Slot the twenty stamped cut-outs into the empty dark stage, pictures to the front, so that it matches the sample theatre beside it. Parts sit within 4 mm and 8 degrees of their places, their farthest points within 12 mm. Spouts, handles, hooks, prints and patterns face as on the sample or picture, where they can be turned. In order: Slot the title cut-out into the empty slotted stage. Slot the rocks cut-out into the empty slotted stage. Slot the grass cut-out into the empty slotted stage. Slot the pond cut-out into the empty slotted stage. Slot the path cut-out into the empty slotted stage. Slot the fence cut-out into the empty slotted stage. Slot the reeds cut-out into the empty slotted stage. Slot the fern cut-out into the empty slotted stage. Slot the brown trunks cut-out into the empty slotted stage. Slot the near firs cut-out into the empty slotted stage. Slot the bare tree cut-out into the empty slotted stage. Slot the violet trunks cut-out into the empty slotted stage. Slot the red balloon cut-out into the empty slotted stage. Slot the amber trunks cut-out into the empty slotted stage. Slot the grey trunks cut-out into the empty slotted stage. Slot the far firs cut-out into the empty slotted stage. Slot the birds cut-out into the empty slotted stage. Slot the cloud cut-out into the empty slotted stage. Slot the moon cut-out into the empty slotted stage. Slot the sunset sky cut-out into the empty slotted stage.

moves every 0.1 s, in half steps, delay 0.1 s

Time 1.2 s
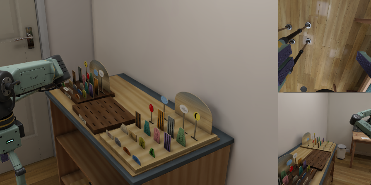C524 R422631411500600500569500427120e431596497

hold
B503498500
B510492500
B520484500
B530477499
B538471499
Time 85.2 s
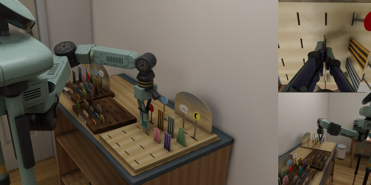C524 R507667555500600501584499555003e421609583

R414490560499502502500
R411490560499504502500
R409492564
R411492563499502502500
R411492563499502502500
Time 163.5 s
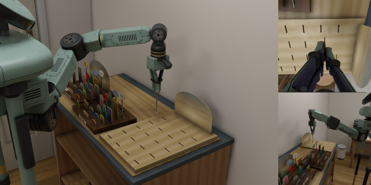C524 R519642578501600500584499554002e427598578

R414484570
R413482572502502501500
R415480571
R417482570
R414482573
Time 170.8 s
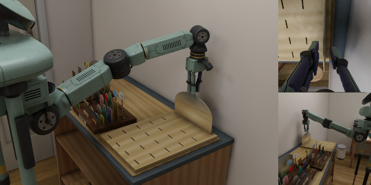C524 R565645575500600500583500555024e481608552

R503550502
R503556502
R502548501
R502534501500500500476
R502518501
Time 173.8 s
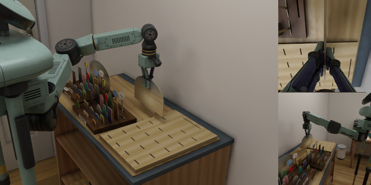C524 R509648599500600500585499552002e419605582

R401494540
R403498542499502502500
R410506539
R426516531
R453524519
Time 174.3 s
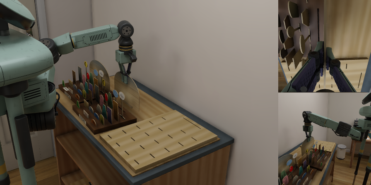C524 R483648609500600500586500551002e398607581

R477526510
R493518502
R499508502
R500502500
hold
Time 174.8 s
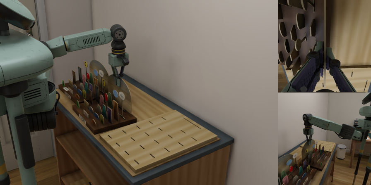C524 R479653611500600500586500551002e395609581

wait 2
R502502501
R502508501
R502510501
R502512501
R500512500
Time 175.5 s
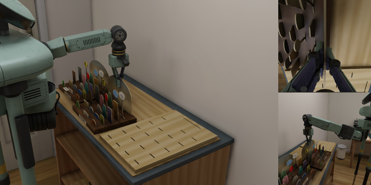C524 R479654611500600500586500551002e396610581

R500512500
R498512499
R498512499
R498510499
hold
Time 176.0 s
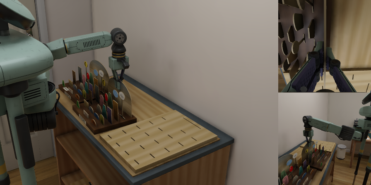C524 R479658611500600500586500551002e395611581

R500502500
hold
hold
R500502500500502500510
R500502500500502500508
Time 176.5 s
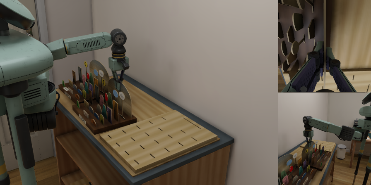C524 R479658611500600500586500551003e395611581

R499502502500500500500
hold
hold
hold
hold
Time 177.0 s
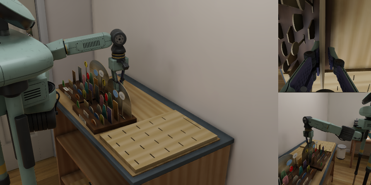C524 R479658611500600500586500551014e395611581

R500484500
R500464500
R501440498
R501422496
R500428490
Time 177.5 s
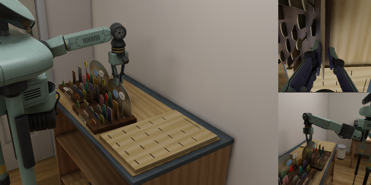C524 R479646611500600500586500551014e396606580

R501440478500500500510
R501456453
R501466426
R500476407
R501484400
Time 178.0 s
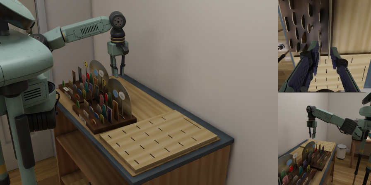C524 R479635596500600500586500551024e394599576

R501490397
R502494396
R501496403e494478485
R502498418
R501500440
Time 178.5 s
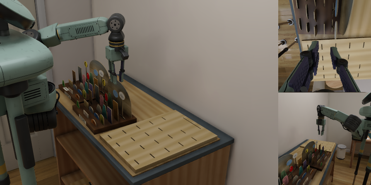C524 R480633570500600501586500551024e392593573

R501500463e505508506
R499500482e506514509
hold
R501500498
hold
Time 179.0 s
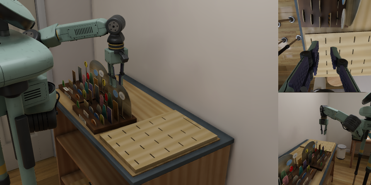C524 R479633565500600500586500551024e393594574

hold
hold
hold
hold
hold
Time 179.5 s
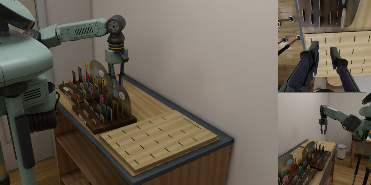C524 R480633565500600500586500551024e393594574

hold
hold
